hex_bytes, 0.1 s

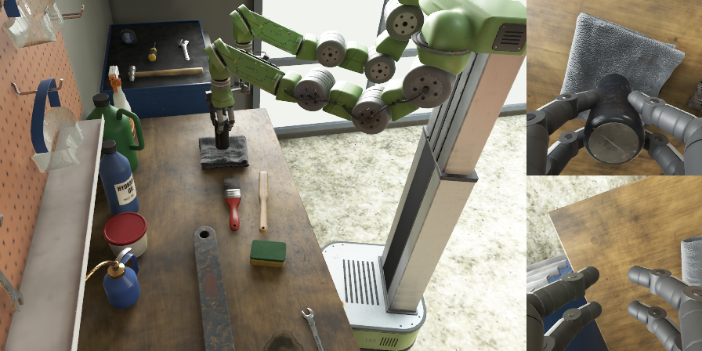R -51 799 1403, 0 100 0, -8 0 -100, 25, tips 19 -21 146, 18 20 146, -18 20 146, -18 -20 146. L -116 822 1192, -1 100 1, 39 1 -92, 24, tips 19 19 146, 18 -21 146, -18 -23 146, -18 23 146. Camera 952, 2 66 75, 100 -3 0

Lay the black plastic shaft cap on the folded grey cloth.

800800800800800800CDA800800800800800800800800800800800800803800855800800800ED0800800800800800800800800800800800800
